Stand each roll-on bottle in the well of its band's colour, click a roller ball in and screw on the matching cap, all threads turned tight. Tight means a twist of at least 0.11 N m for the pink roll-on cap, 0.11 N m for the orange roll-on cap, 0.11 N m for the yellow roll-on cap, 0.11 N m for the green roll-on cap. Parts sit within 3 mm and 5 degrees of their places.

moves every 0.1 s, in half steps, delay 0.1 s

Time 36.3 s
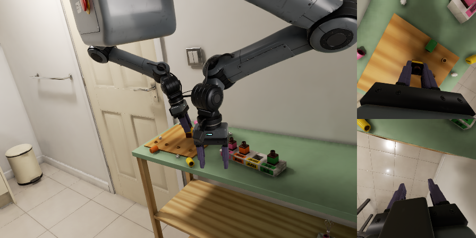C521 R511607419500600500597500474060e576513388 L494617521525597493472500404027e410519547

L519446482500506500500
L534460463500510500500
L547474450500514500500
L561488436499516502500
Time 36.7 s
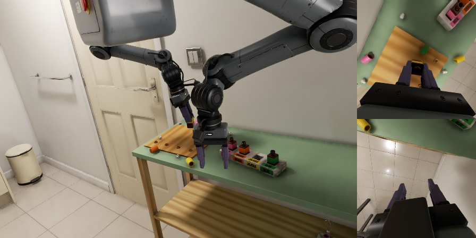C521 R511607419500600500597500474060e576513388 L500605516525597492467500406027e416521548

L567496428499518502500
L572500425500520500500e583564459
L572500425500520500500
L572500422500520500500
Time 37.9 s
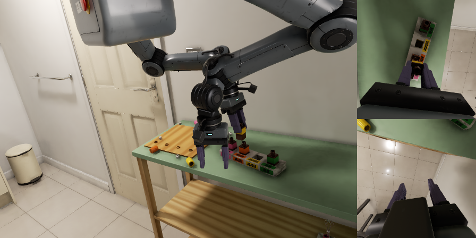C521 R511607419500600500597500474060e576513388 L544604468518597482430500429027e471539523

L541528458500512500500
L524542476
L513550487500504497500
L504542495e492508491
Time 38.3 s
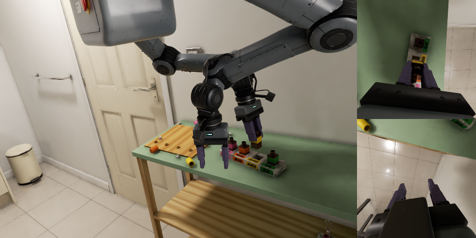C521 R511607419500600500597500474060e576513388 L554610458515597481424499435027e482538515

L500526500
L499512502
hold
hold
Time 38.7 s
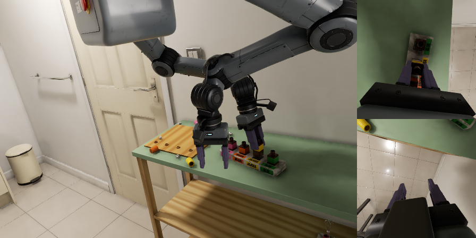C521 R511607419500600500597500474060e576513388 L555617458517597481423500436027e481539514

hold
hold
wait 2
L500510500
L500520500
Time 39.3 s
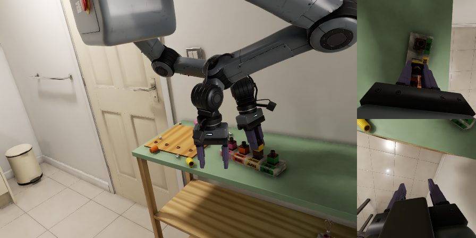C521 R511607419500600500597500474060e576513388 L554617458517597481423500436027e481539514

L500524500498500499500
L500524500
L499520502
L500514500
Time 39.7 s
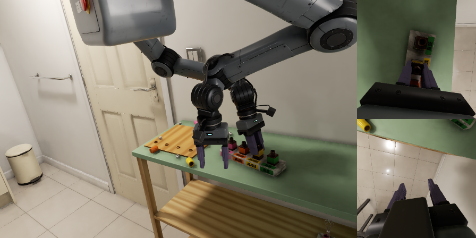C521 R511607419500600500597500474060e576513388 L554623458517597480423500436027e480539513

L500508500
hold
hold
L500500500500500500513
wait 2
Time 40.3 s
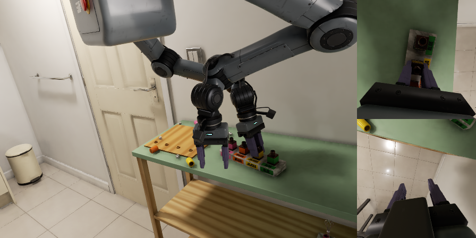C521 R511607419500600500597500474060e576513388 L554624458517597480423500436027e480540513

hold
hold
hold
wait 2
L500486500
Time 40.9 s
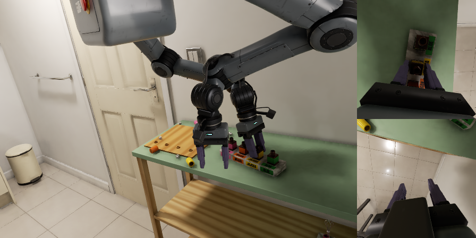C521 R511607419500600500597500474060e576513388 L554624458517597480423500436040e480540513

L500468500
L496448505502496501500
L489438511502490501492e489502511
L473454525502480504500e469510514
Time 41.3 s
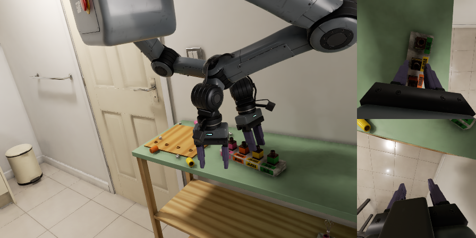C521 R511607419500600500597500474060e576513388 L554615459517597481425500434040e480539515

L455480538503470505500
L447496545503464505500
L447500547503464505500
L447500547503464505500
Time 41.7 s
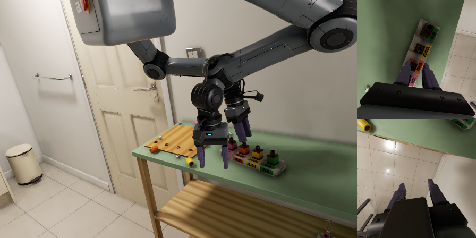C521 R511607419500600500597500474060e576513388 L544611467518598487442500419032e471542519

L448502546503464505500
L447502545502464507500
L447500545502464507500e451510507
L448500546502464507500
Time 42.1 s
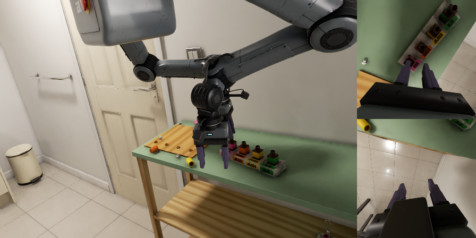C521 R511607419500600500597500474060e576513388 L532611477517598494467499406032e460543523

L447502545502464507500e461496520
L447502547502464507500e470482538
L446502546502464507500e477474548
L447500545501462506500e479468552
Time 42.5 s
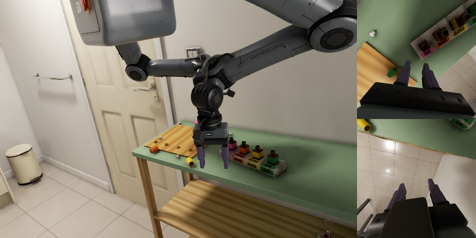C521 R511607419500600500597500474060e576513388 L521611488513599499494500400032e451542528

L447500545499462507500e479464552
L447500545499464507500e480462551
L447500545498464506500e478458551
L445502543498464506500e474456549
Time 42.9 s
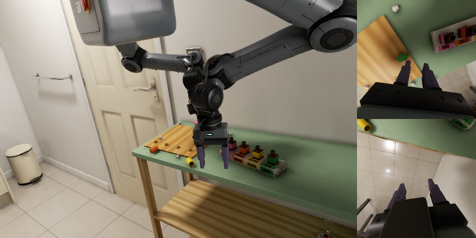C521 R511607419500600500597500474060e576513388 L509611497508600502523500403032e445535539

L447500545498464506500e469460539
L448500543497464508500
L447500542497464508500
L447500542496464505500
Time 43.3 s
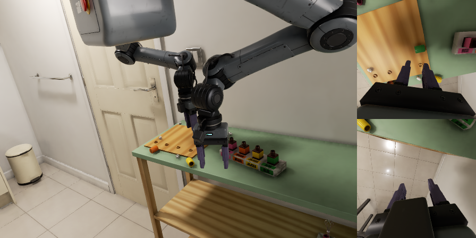C521 R511607419500600500597500474060e576513388 L496611508502600501552500414032e435525549

L445500543496464505500
L445500543496464505500
L449500542496464505500
L448500543496464505500
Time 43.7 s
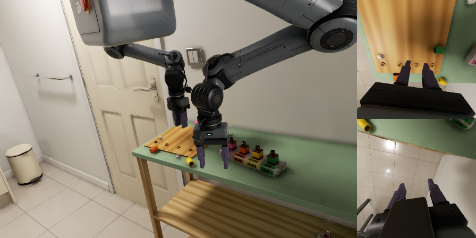C521 R511607419500600500597500474060e576513388 L485611516499600499571500430032e426519553

L448500543495464503500
L448502543495464503500e450456509
L448504543495464503500
L448514540494464501500
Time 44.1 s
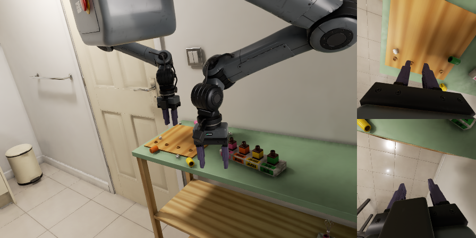C521 R511607419500600500597500474060e576513388 L474611526497600495588500452032e416509556

L449524542494464501500
L451538540495466503500
L457548535496470502500
L467540525497478500500
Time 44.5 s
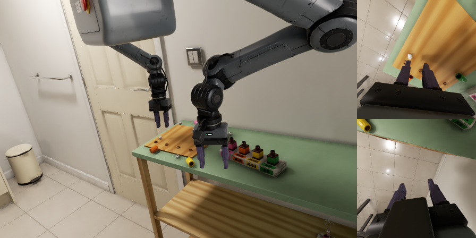C521 R511607419500600500597500474060e576513388 L462619536497599489598500480032e408501556

L479526517497486500500
L493512509
L499504502500498500500
hold
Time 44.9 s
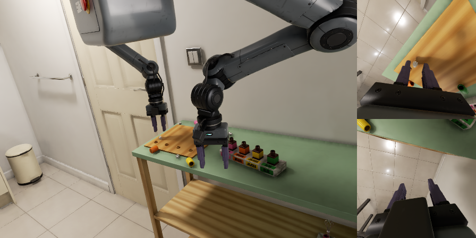C521 R511607419500600500597500474060e576513388 L459623538498599488599500486032e407501556

hold
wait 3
L498512499
L498526499
L498534499
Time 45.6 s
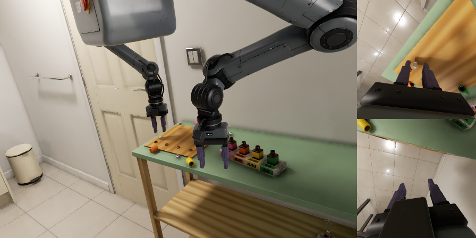C521 R511607419500600500597500474060e576513388 L459625538498599488599500486032e407502555

L499532502500500500468
L499524502
L500514500
L500506500
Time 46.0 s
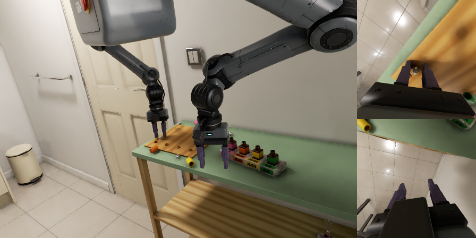C521 R511607419500600500597500474060e576513388 L458631538498599488599500486024e408507554

hold
hold
L502480497501502498500
L508456493501506498500
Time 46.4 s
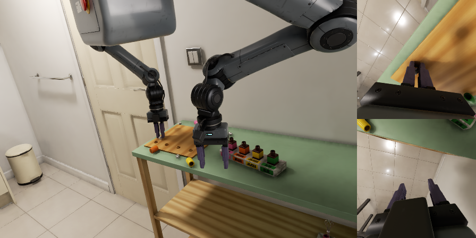C521 R511607419500600500597500474060e576513388 L458631538498599488599500486014e408508553

L522440482503518500500
L538434469506528499500
L544442461506534499500
L544454461506536499500
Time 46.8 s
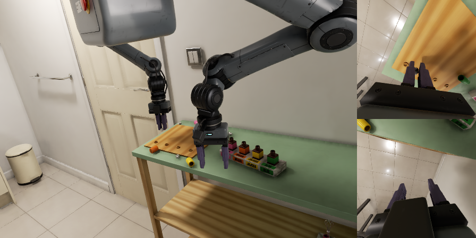C521 R511607419500600500597500474060e576513388 L465616532497600492594500467014e409503556

L544468461505536497500
L545482459505536497500
L545494459505536497500
L548500459505536497500
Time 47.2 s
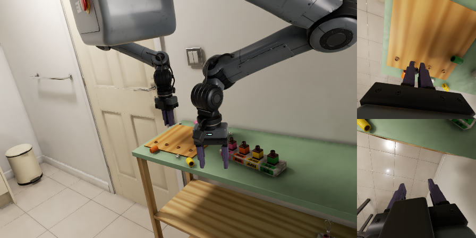C521 R511607419500600500597500474060e576513388 L474611524498600496584500445014e413508555

L545500459505536497500
L547500460505536497500
L545500459504536495500
L546500458504536495500
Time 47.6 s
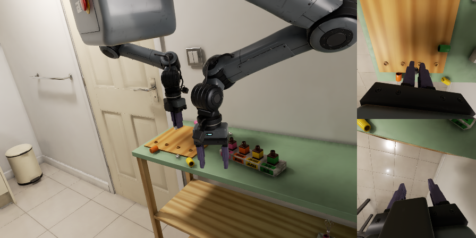C521 R511607419500600500597500474060e576513388 L484611515501600500565500424014e422517552

L545500459505536494500
L547500460503536492500
L548500459502536494500
L546500458502536494500
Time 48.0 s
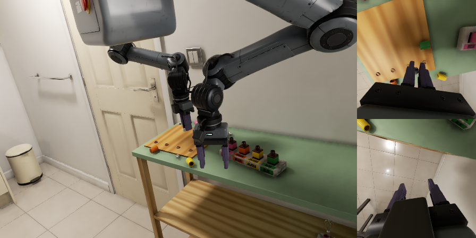C521 R511607419500600500597500474060e576513388 L496611505506600502538500408014e433526548

L546500458503534492500
L548500459503532490500
L548500459501528486500
L549498460502522481500
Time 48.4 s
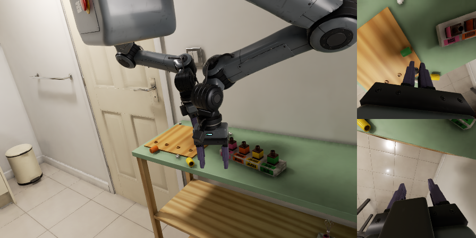C521 R511607419500600500597500474060e576513388 L505611497513599502517500401014e439530545

L551498458503518474500
L552498457501514470500
L551496458500508467500
L551494461502504466500
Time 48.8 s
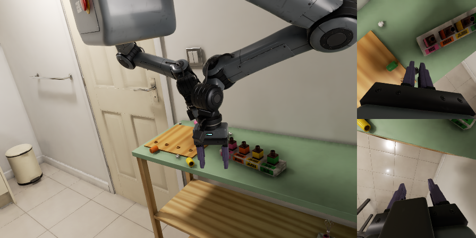C521 R511607419500600500597500474060e576513388 L516611487531595501504500400014e440531544

L550494463500504464500
L550494463501504463500
L550494463501502463500
L551494461500502462500
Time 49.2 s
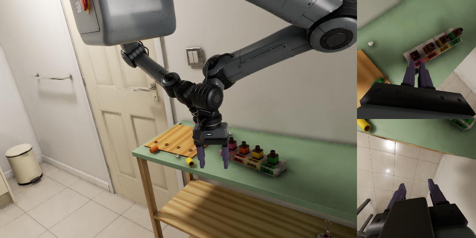C521 R511607419500600500597500474060e576513388 L527610478555584501501500400014e445530545

L552492460501504460500
L552492460501504460500
L551492458498502460500
L551492458498502460500
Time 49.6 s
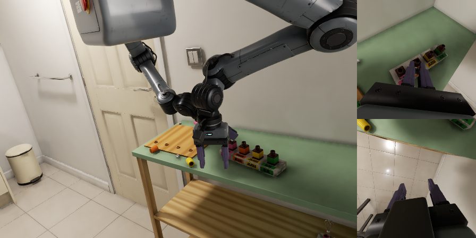C521 R511607419500600500597500474060e576513388 L539609469576565499498500400014e454535537

L549492457500504462500
L549490457499504463500
L548490456499504463500
L548490456499504463500
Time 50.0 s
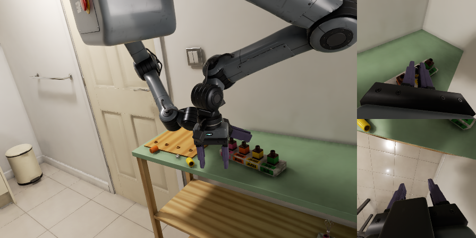C521 R511607419500600500597500474060e576513388 L551607459593537496495500400014e461544521

L548492456499504463500
L546492458497504462500
L541502461496502466500
L536516467497502472500
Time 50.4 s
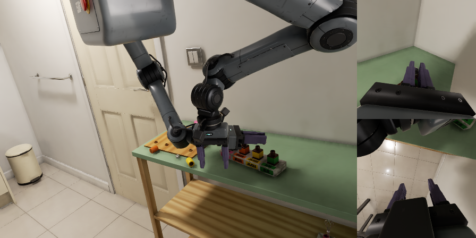C521 R511607419500600500597500474060e576513388 L560605450599513493493500400014e464548507

L523518477499502482500
L509510492501500493500
L500504503
hold
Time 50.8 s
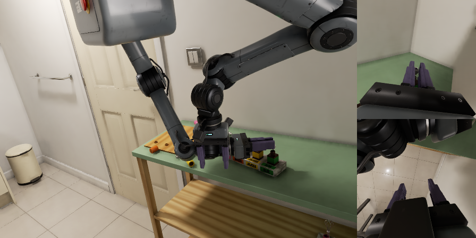C521 R511607419500600500597500474060e576513388 L564608446600501492492500400014e466551489

hold
hold
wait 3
L499506502
L499514502
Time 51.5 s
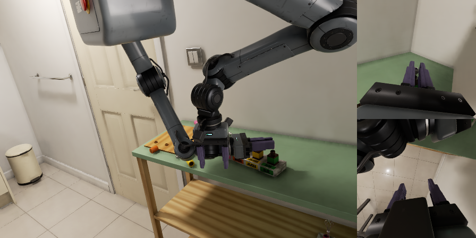C521 R511607419500600500597500474060e576513388 L564608446600502492492500400014e466551489

L498516499
L501516498
L500516500
L500516500
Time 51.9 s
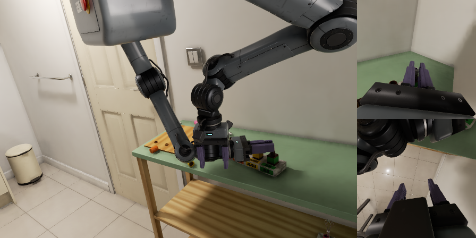C521 R511607419500600500597500474060e576513388 L564611447600501492492500400014e466551484

L499518502
L497520500
hold
hold
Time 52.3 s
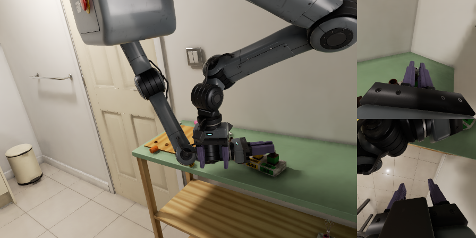C521 R511607419500600500597500474060e575513388 L564612446600499492492500400014e466551478

L500512500
L500504500
L499498502
L500494500
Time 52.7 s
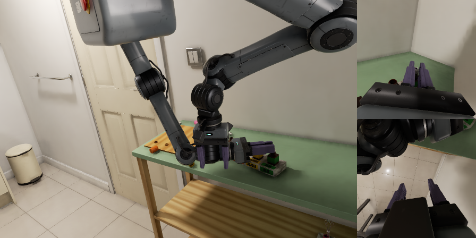C521 R511607419500600500597500474060e576513388 L564612446600500492492500400014e466551481

L500492500
hold
hold
hold
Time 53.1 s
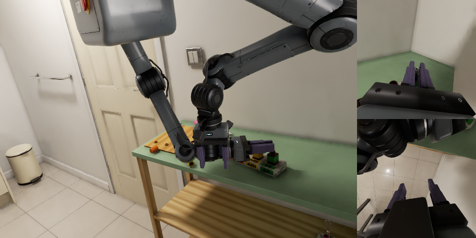C521 R511607419500600500597500474060e576513388 L564611447600502492492500400014e466551485

L500502500
L500506500
L500506500
L501506498
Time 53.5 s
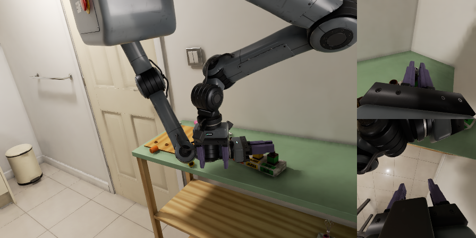C521 R511607419500600500597500474060e576513388 L564612447600502492492500400014e466551484

hold
hold
hold
L500502500
L500500500499502502513
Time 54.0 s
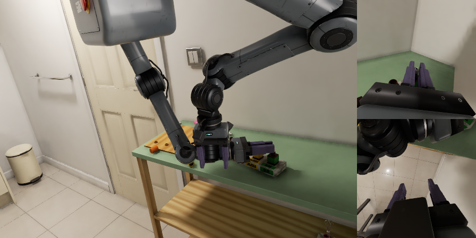C521 R511607419500600500597500474060e576513388 L564612446600501492492500400014e466551482

hold
L499500502500500500500
hold
hold
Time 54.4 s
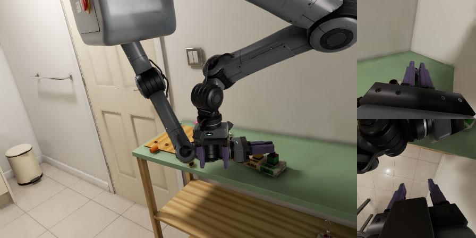C521 R511607419500600500597500474060e576513388 L564612447600501491491500400014e466551484

hold
hold
hold
L502484501502500501500
L502468504501500506500
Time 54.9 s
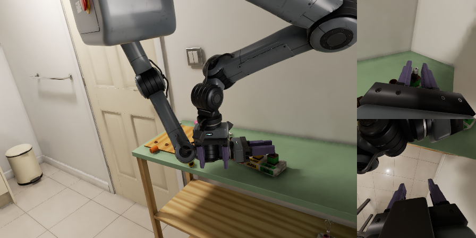C521 R511607419500600500597500474060e576513388 L564612447600501491491500400027e466551484

L499474514500498516500
L493488522501496524505
L492500527502494532500
L492508529503494535500
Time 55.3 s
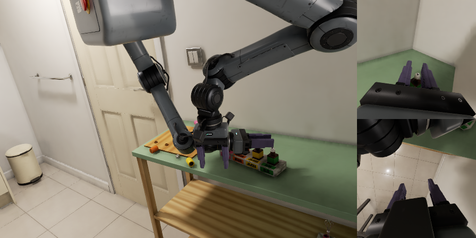C521 R511607419500600500597500474060e576513388 L564607449599512493493500400027e466549501

L492508529501494537500
L489510530500494538500
L491510531500494538500e502478552
L490508533500494536500e503480548
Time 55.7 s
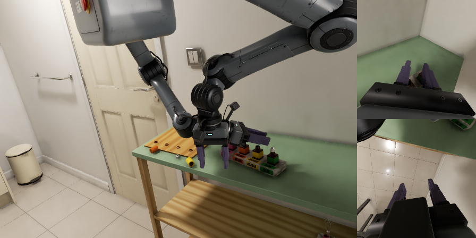C521 R511607419500600500597500474060e576513388 L561609456592540498498500400032e465546515

L488508531500494536500
L486508530499494537500
L488508528497494539500
L488506528497494539500
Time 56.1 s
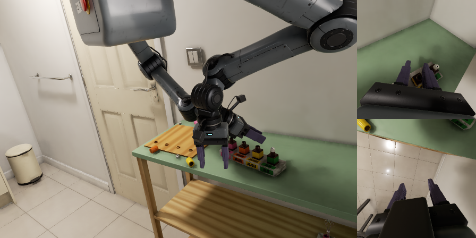C521 R511607419500600500597500474060e576513388 L559610463577564502503500400032e464542524

L488506528497494539500
L485506529497494539500
L485506529499494537500
L483506528496494538500e474534439
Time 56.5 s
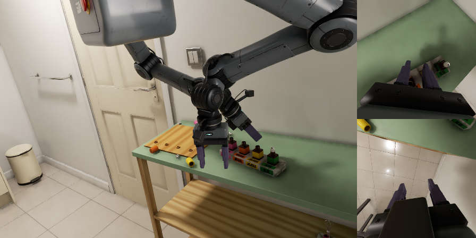C521 R511607419500600500597500474060e576513388 L556612469556583504508500400032e460542525

L483506528496494538500e480538418
L483506528496492538500
L486502527495488532500
L486502527496486528500
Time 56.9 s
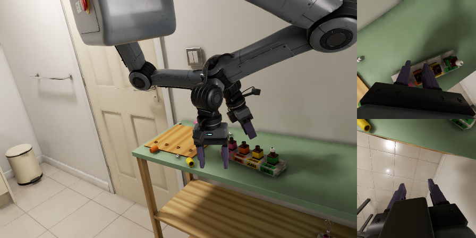C521 R511607419500600500597500474060e576513388 L553613476530595504514500401032e456550509

L486502527495480522500
L489502527495474519500
L490500528497470513500
L492500527499466507500
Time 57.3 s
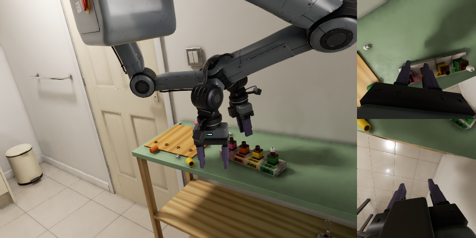C521 R511607419500600500597500474060e576513388 L549613482513599503529500404032e458552495

L492500529499464504500
L492500529498464503500
L492500529498462503500
L492500529498462503500
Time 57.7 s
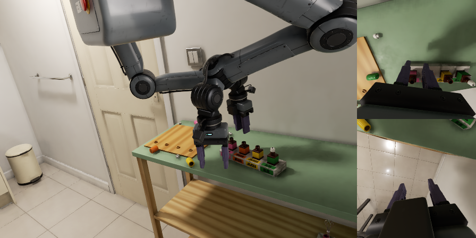C521 R511607419500600500597500474060e576513388 L548613489507600504553500415032e457553492

L493500528498462503500
L493500528498464503500
L492500529498464503500
L492500529498462503500
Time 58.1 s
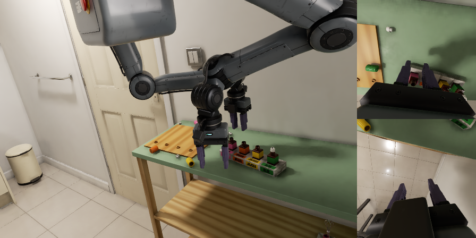C521 R511607419500600500597500474060e576513388 L546613496503600503577500437032e457553490

L492500527498462503500
L492500527498464503500
L493500528496464502500
L493500528497462500500
